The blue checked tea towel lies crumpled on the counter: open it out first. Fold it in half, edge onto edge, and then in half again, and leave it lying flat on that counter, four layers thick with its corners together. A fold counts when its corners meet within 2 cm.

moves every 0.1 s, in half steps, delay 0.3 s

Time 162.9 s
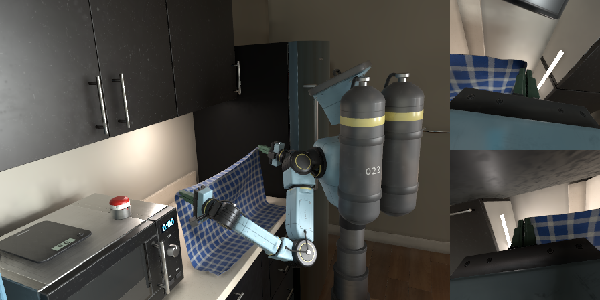C515 R536618684428482568487598512002e643651667 L451620553425483564512401488002e553673526

R533540483497496495500 L502538500494500491500
R539530480497496496500 L505534497494500493500
R539524480497498496500 L507528496497500495500
R533520483497498496500 L505524497497500496500
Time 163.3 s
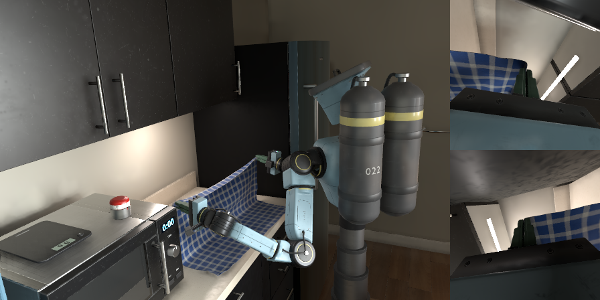C515 R535631685427490568492599507002e645655665 L447632556424490565507401492002e553675528

R528516486497498496500 L505520497497500496500
R518512490 L504514497
R511508494 L504508497
R504504499
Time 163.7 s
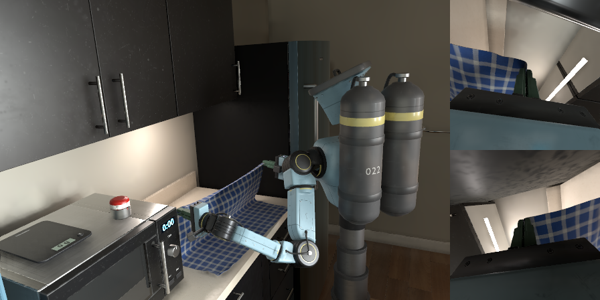C515 R543637680425493566495600505002e653660665 L448638555424495565503400495002e556675528

R502502500 L500500500
hold
R500500500
hold
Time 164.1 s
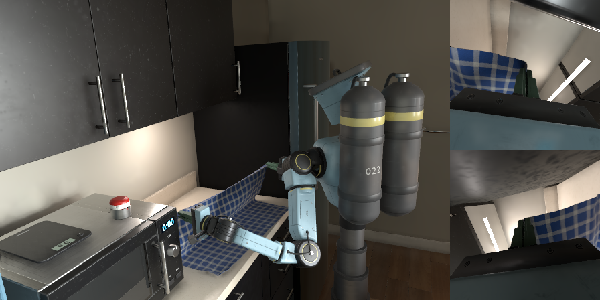C515 R545639679425494566496600504002e655661664 L449640555424496565502400496002e558675528

hold
hold
hold
hold
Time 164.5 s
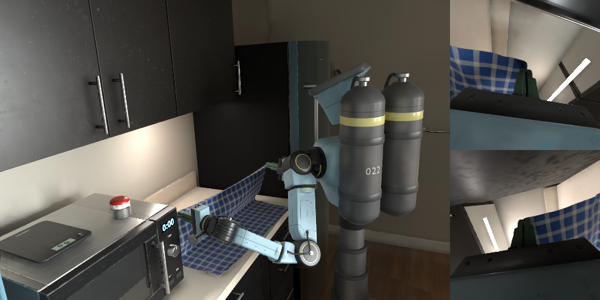C515 R546639679425494566496600504002e655661664 L449640555424496565502400496002e558675528

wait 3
R500502500 L500502500
R502514500498500498500 L502512500497500496500
R502530500495500497500 L502524498494500493500
R504552499494500493500e513510495 L507544494490502490500e509500496
R507572496492498489500e519514494 L513562493487506486500
R517582492489496488500e531518491 L524570489484510483500
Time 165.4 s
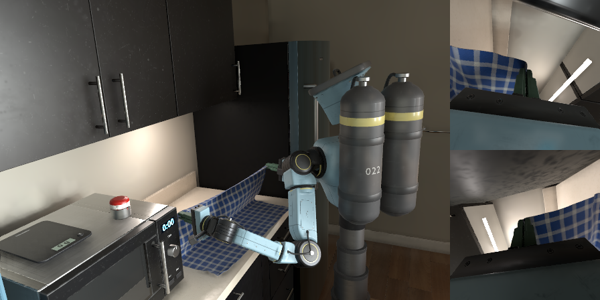C515 R546641679425495566497600503002e656662664 L449642555424498565500400497002e558675528

R528586486489494486500e541520491 L535572480482514481500
R540588477487492486500e552520493 L547576472481516479500
R548588474487492486500 L555578468479518480500
R551582473489490488500 L560576465477520480500
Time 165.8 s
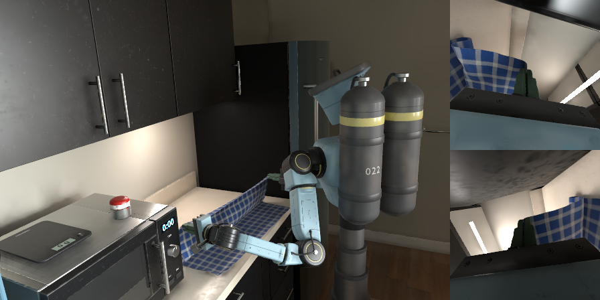C515 R547654678424504565503600498002e660665663 L452653554427510568491401506002e561674526

R551578471491490488500 L564574464475520481500
R551570473494490489500 L566572464475520481500
R546560474494492489500 L564566466475520481500
R537546480494494491500 L553554470476518485500
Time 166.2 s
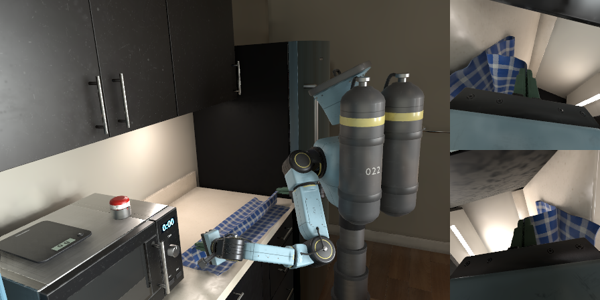C515 R559675672421518558514598489002e672669661 L465672546441534574478406525002e568669521

R525534484494494493500e527496501 L540542475479514488500
R517522492e517494503 L527528482484510491500
R509510496 L516516490491506494500
R504504499 L507508496
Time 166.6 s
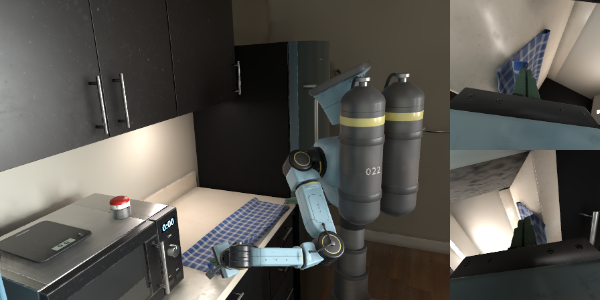C515 R568686667419526553522596486002e683671658 L477685539457553573472415544002e574663515

hold
hold
hold
hold
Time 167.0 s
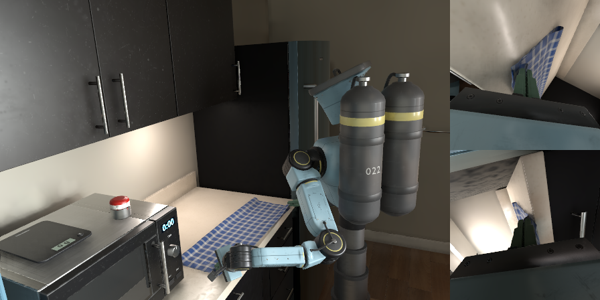C515 R570689666419528551523596485002e686670658 L480688537461559571470419550002e575661513

hold
R496494501 L496490501502498502500
R491486504502500502500 L491476504507496505500e499508506
R484474510503502504500 L480458510514492509500e498514511
R477466515503506505500 L469442517521486512500e495518515
R467456517504508507500 L456432524524482515500
R463450520506508507500 L445428532524480517500
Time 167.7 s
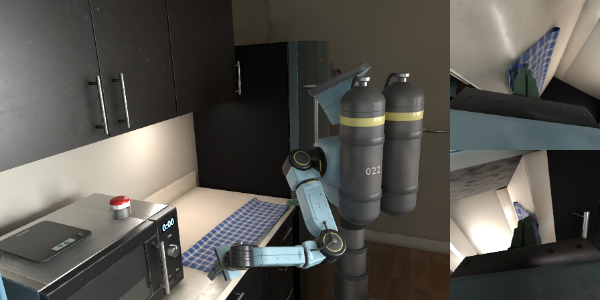C515 R569687666419527552523596486002e685670659 L480685538459556572471417548002e575661514

R462444522506508509500 L438428538525478519500
R462442522508506511500 L439426539525478519500
R462442522508506509500 L440428537523478520500
R462442522506506507500e453484512 L440430537521480522500
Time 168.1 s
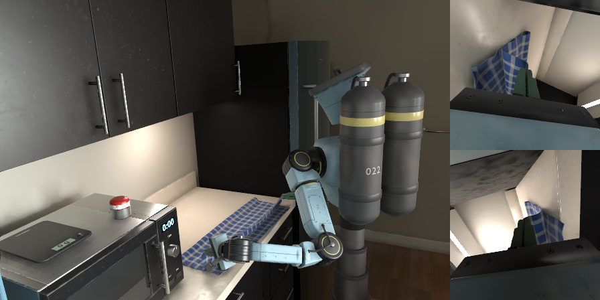C515 R562678670420521556517598488002e678670660 L471672543445539574475408530002e572665517

R464442522506508509500e455482511 L441430539521480522500
R469444519508508511500 L445430538519480521500
R475448516508506511500 L454432532514482518500e461520529
R478456513506504507500 L463440528512486516500
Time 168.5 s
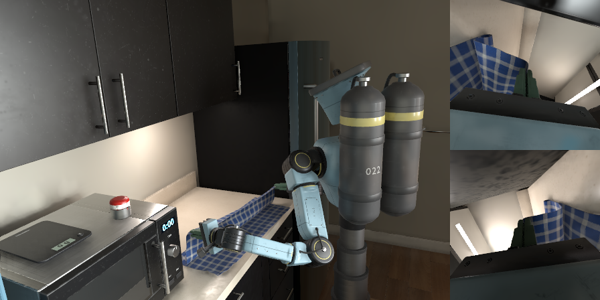C515 R554665675422513561510599492002e668667662 L458656551430517569487402511002e566671523

R484468510505504505500 L472458522508490511500
R487478507505504505500 L479478517505494505500
R495490503 L489500506500496502500
R498500502 L494520501498498498500
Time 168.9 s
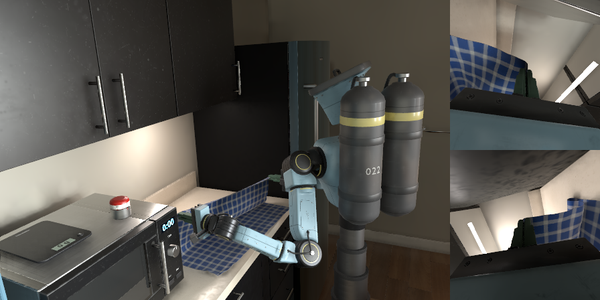C515 R548654678424504565503600497002e660665663 L448642558421500561499400499002e558675529

R500510500498498498500 L500536498497500495500
R502518500497498496500 L502542498496500493500
R504516497 L503534495497500495500
R504512497 L503522495497500496500
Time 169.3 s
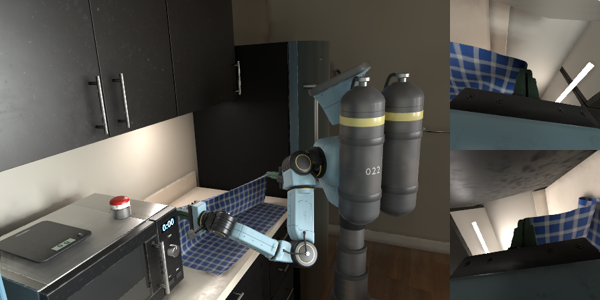C515 R546651679425501566501600499002e658664662 L445640560419497558501400497002e556676530

R502506500 L501512496497500496500
hold
L500500500
hold
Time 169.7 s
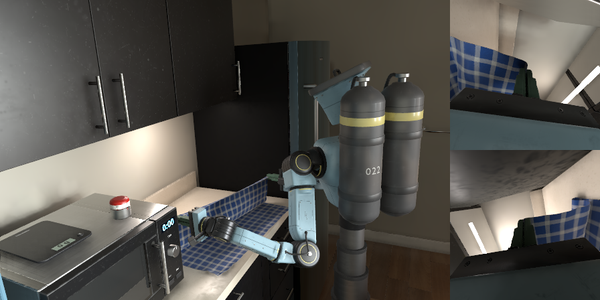C515 R546655679425503566503600498002e659665662 L445648559419502558497400500002e558677531

hold
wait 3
R498488500500500502500 L500498498
R493474504503502504500 L500496498
R487454507505502505500 L499492496500500502500
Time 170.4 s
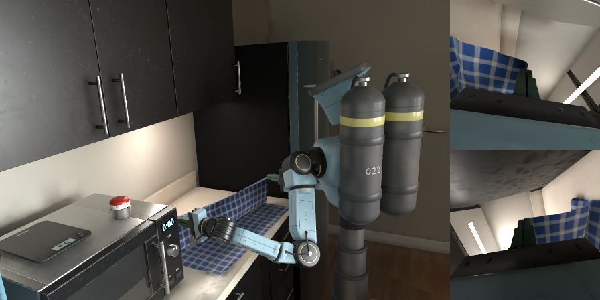C515 R546655679425503566503600498002e659665662 L445648559419504558496400501002e558676530

R483440508506502507500 L499490496
R481436508506502507500e473474516 L499488496502500502500
R481442508506502507500 L499490496
R485464507 L498494498502498502500
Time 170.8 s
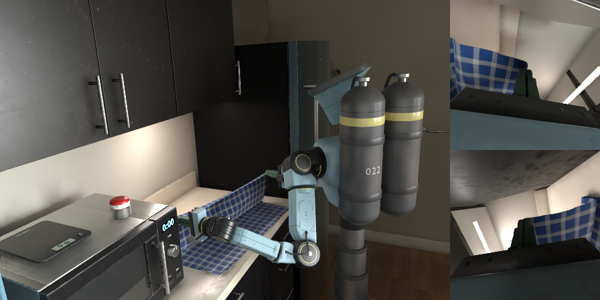C515 R544648680425500566500600500002e657664662 L445647559419503558497400501002e558676530

R491486504
R496510503
R500528500500500498500 L502504502
R504548497497498495500 L502510500498502498500
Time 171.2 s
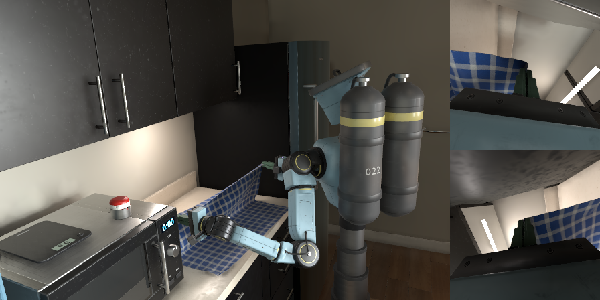C515 R541638681426495567496600503002e651659665 L444645558418501558498400499002e557676529

R507558496494498493500 L504512497
R509550496495498495500 L504512497500502498500
R507532496495500497500
R504516497 L500504500
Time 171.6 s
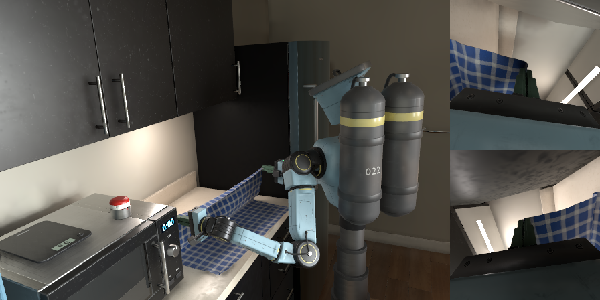C515 R541645681425498566499600501002e652661664 L445647558419503558497400500002e557676530

hold
hold
hold
hold
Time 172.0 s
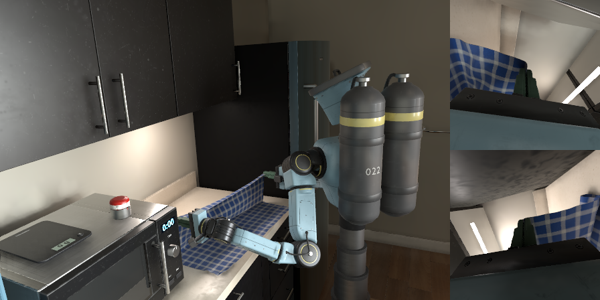C515 R542651681425501566501600499002e655664662 L445648558419503559496400500002e558676530

R500500500
hold
hold
hold
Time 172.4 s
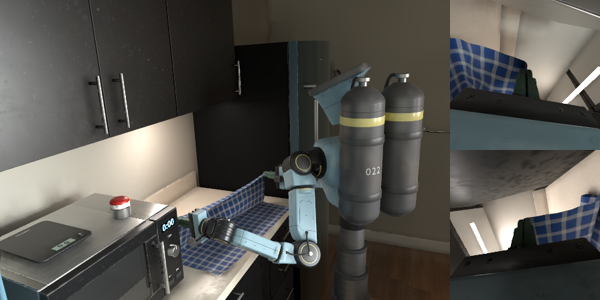C515 R542651681425502566501600499002e655664662 L445648558419503559496400500002e558676530

hold
hold
hold
hold
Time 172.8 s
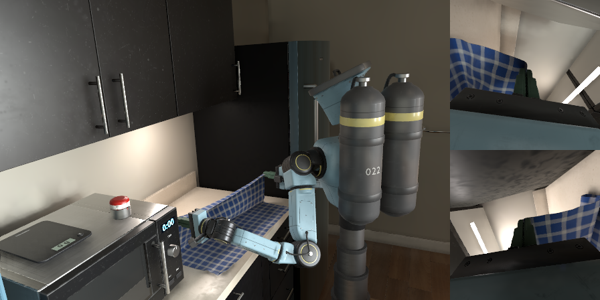C515 R542651681425501566501600499002e655664662 L445648558419503559496400500002e558676530

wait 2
R506514499500498498500 L509512494495504495500
R511530496497498496500 L518526488492508489500
R526548486494496493500e531510500 L534544476488514484500
R538564478492494489500 L548558467484518481500
R550572473489492488500 L560566463481522479500
R555576470489490488500 L563568460479524480500
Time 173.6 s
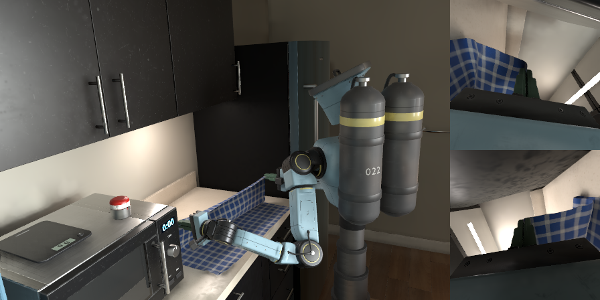C515 R543654680425503566502600498002e656665662 L447651557421508561493400503002e559675527

R555574470491490488500 L563570460477524480500
R555572470491492488500 L563572460477522480500
R553562472492492489500e556504496 L564570462477522480500e522476477
R548556474494490491500 L562568464476522483500
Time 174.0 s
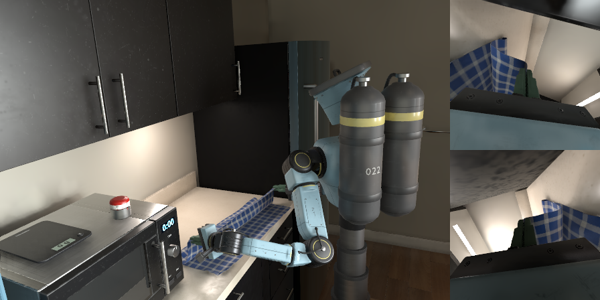C515 R555671674421515560512599491002e668668661 L460666548436530571479405521002e567669520

R539544480494492493500 L551558471478520484500
R531534483494496493500 L542548475481516488500
R520522490 L529534482486512493500
R511514496 L518522490491508496500
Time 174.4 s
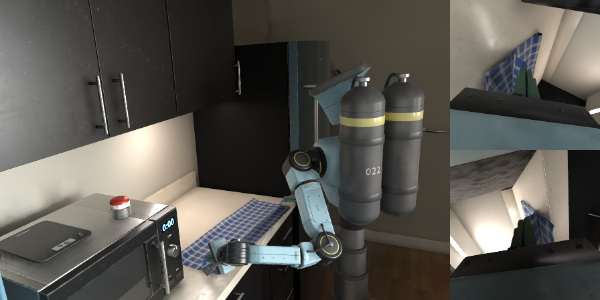C515 R566685668419524553520597487002e681670659 L474681541453550573472413541002e572664515

L507510496
L502502498500500498500
L500500500
hold
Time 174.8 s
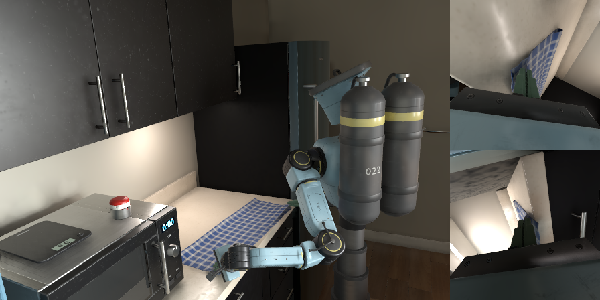C515 R570689666419527552523596485002e686671658 L479688537461558572471418550002e574660513

R500500500
hold
R502500498 L502498498
R505500497 L503498495
R509500496 L503498495498500500512
R509500496 L502496498
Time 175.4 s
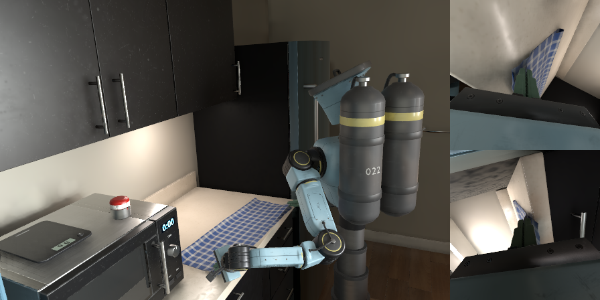C515 R570689666419527552523596485002e686671658 L479688537461558572471419550002e574660512

R507500496500498500512 L502494498500500500500
R504496497 L501496496
R502494500 L506496491
R502496500 L510492481
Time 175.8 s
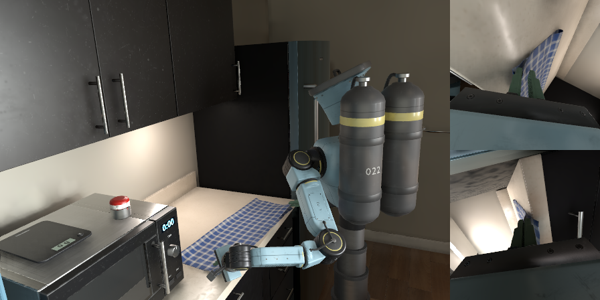C515 R571689665419527552523596485002e687671658 L480687536461559571471419551014e574660512

R507500496 L513488475498500498500
R514500491 L513482473498498498500
R520500488 L508470482498496498500e506496499
R524502487 L499454496495492495500e497506505
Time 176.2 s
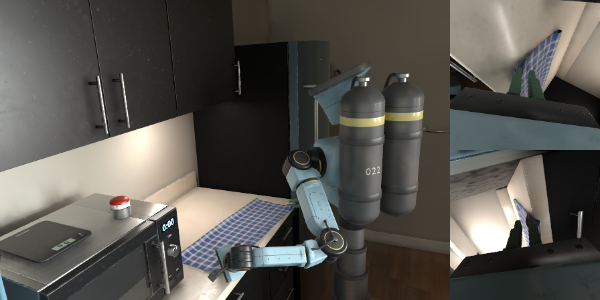C515 R572688665419527551523596485014e688671658 L481686534461559571471419551014e575659511

R522506487500500500506 L487446523493488495500e492502500
R516510488502500502500 L472446553491484496500e482508504
R509512492503504505508 L467454574495486497503e468522513
R501514496506506509500 L466462591502492500500e460526515
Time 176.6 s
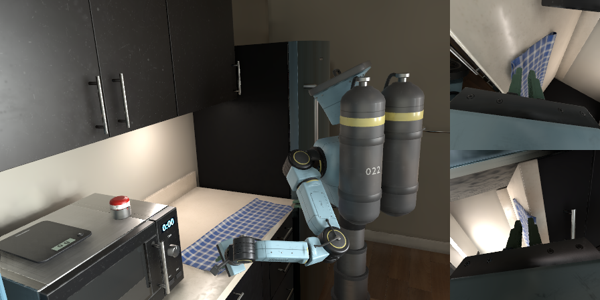C515 R577688662419527551523596485015e692671657 L482678531460562567466422552014e576658511

R498514498508510511504 L467468597506494499500e460520513
R496512501509512512500 L470466598508492500500
R496510503506510509500 L478470599510492498504
R498506500503506504500 L489480602511494492500
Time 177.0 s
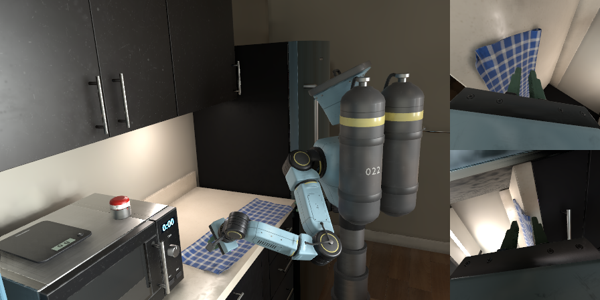C515 R578691661419523554519597487028e694673653 L477669545456564562461424551017e571661512

L498486607514494487500
R500498500 L500488606516494486500
L502488606517496484505
L506490605516498480500
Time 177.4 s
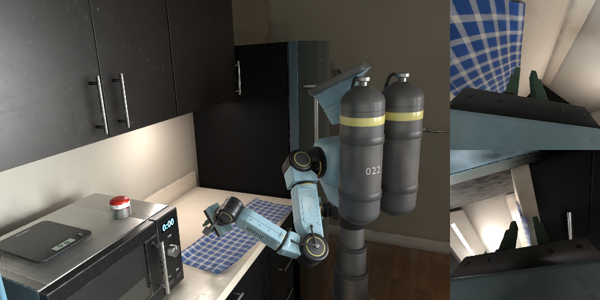C515 R578693661422516560512599491032e692677647 L472663570455562565454422543021e561664515

L516492605513500477500
L526494603511504475500
L530496602511504473504
L528496602509504474500
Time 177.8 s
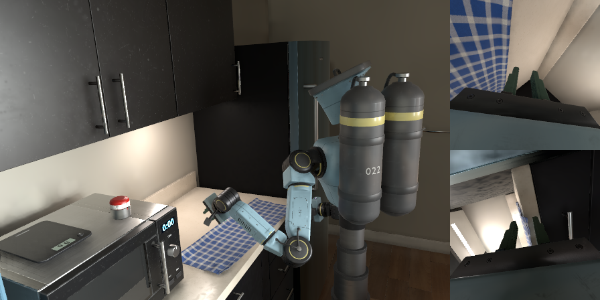C515 R578693661422516560512599491032e692677647 L473661593461559571443424532026e550668521

L530498602504504472500
L535500599498506472500
L545502595494508471505
L552506591490510471500
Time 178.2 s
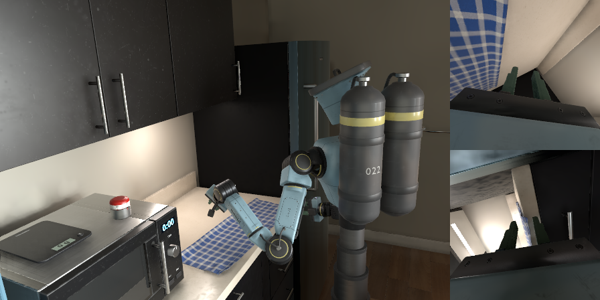C515 R578693661422516560512599491032e692677647 L479660615475560576430435529030e537670529

L555508588486512472500
L556508590484512475500
L558510590481512477504
L559514588477512480500
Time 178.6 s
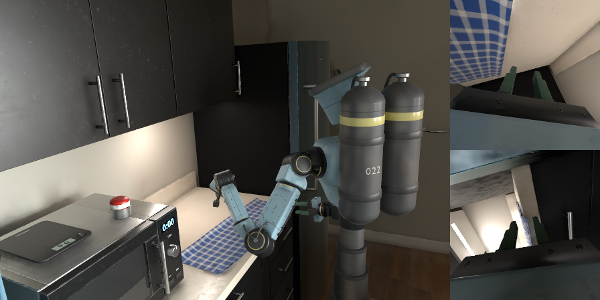C515 R578693661422516560512599491032e692677647 L489661636494568573420453537035e521669541

L561516583476512483500
L564518581476510485500
L566520580477510488503
L566520580478508492500
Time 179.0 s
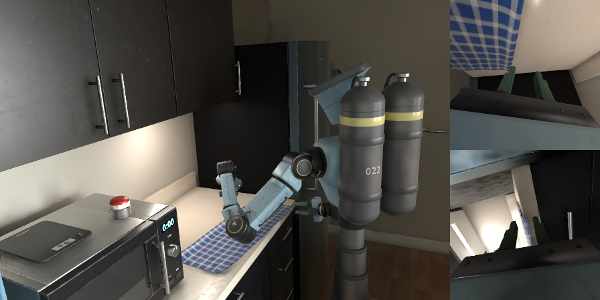C515 R578693661422516560512599491032e692677647 L499663653510577563417471548039e505662557

L563526575475508497500
L555536566470506502500
L551542559471506506500
L548546555475506507500
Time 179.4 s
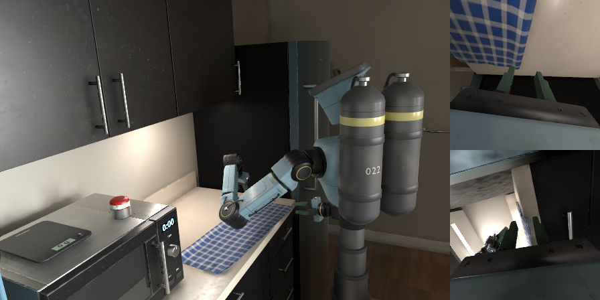C515 R578693661422516560512599491032e692677647 L514668672521587545419489558042e499658579

L543542548479504508500
L533530538487502507500
L521518524495502503500
hold
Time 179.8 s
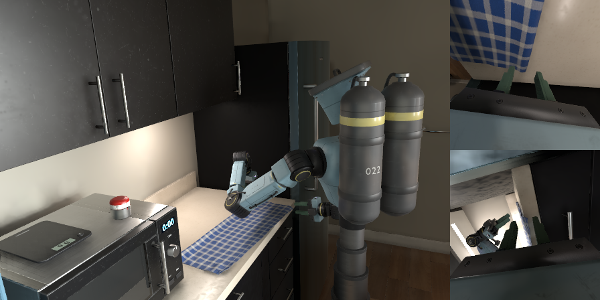C515 R578693661422516560512599491032e692677647 L525677685518595525422499563042e505657602

L502502502500500500500
hold
L500500500
R496500503 L500504502500500500497
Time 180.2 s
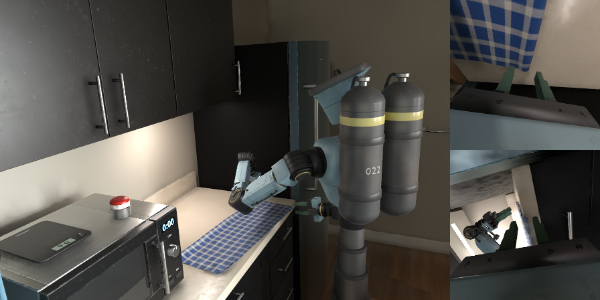C515 R578693661422516560512599491032e692677647 L529681690516597520423500564042e510657610

R487502505500500502500 L503514505
R479502508 L506524509500500500496
R477502509502502502500 L509530512500498500500
R480500510502504502497 L509532514500496500500
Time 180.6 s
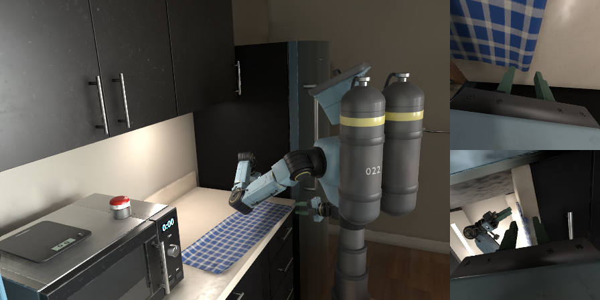C515 R577693661422515560512599491032e692677647 L529681690516597520423500563039e510657610

R483500508 L506532511
R489500506500500500483 L506526507
L503518504
R498498500500500500485 L502510502500500500488
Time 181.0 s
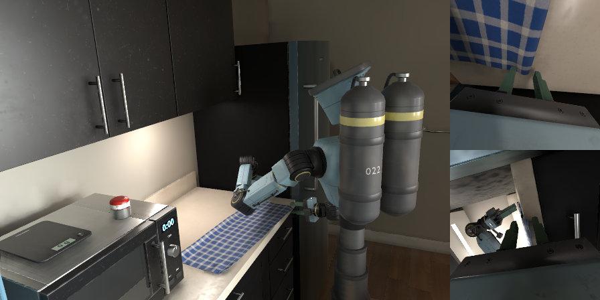C515 R573693663422513561511599492030e687678647 L530687692516597520422500562036e512658611

L504504499
L505504497500500500478
L505504497
L505504497500500502493
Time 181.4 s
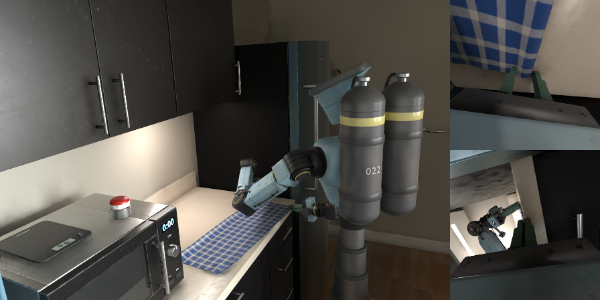C515 R571692663422513562511599492002e686678647 L532691693516597520422500562027e513660611

L505504497500500502493
L502504498
L500504498500500500500
hold
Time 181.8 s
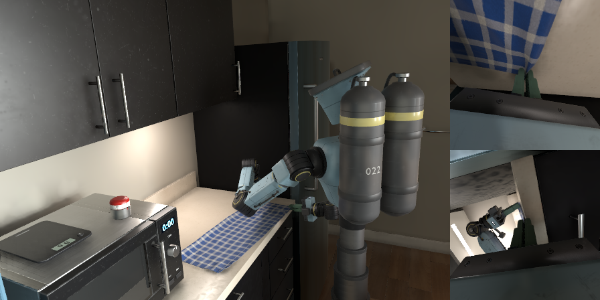C515 R571692664422513562511599492002e686678647 L533691693516597521422500562004e514660611

hold
R498486502503500495500e497494515 L498490498502500500500
R495470503511498492500e492488522 L498476498504500497500
R493454506516496488500e489484527 L498456498509498496495
R493442506522496487500e488482531 L498440498513500493500
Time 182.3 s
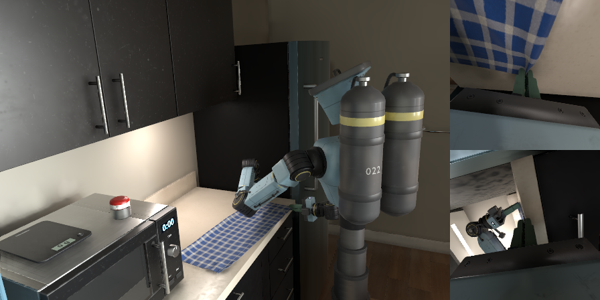C515 R571692664422514562511599492002e686678647 L533691692516596521422500562003e514660610

R491426508528496486500e484476538 L496426499517502492500
R490412510531496483500 L492412500521502494500
R490404512534496485500 L490404500523502493500
R492400512534496487500 L490402500523504495500
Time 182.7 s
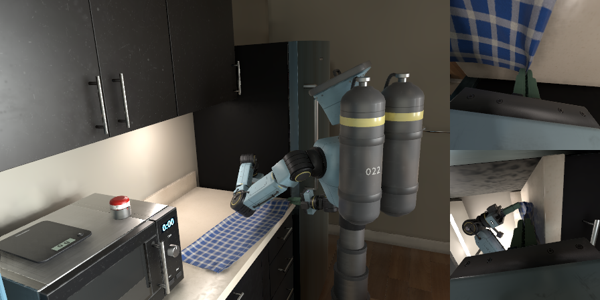C515 R570681665422512562520598506002e684675653 L533680692520594528422498562002e511659609

R495400513534498487500e475456548 L491400504524506497500
R497400513536500486500e473450549 L491402506526506497500
R496402511536500488500e477448546 L491402506526506499500
R496402511536498488500 L495402507527506501500
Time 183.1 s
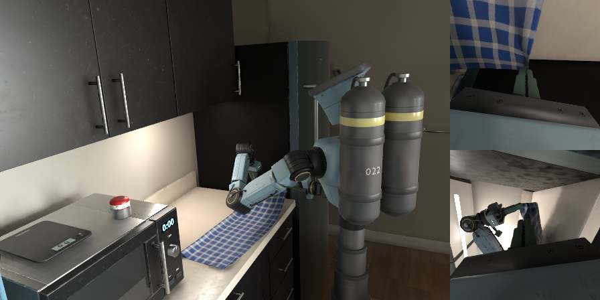C515 R568661667422505562530591530002e679668662 L531660692524587543423490563002e507656607

R497402513537498490500 L496400509527506502500e494476520
R499402513537500490500 L496402509527506502500
R498400511537502490500 L496402509526508505500
R500400508537504492500 L498400509526508507500
